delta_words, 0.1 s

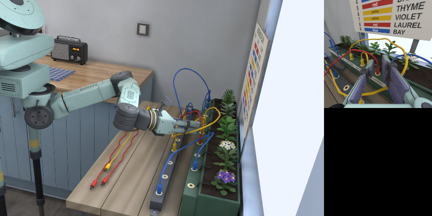R 148 464 941, 90 22 37, 38 0 -92, 21. Base. Camera 628, 4 40 92, 100 -10 0

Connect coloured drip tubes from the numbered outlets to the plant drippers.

R left 2 up 47 away 3 cw 2 tipright 3 B500500500
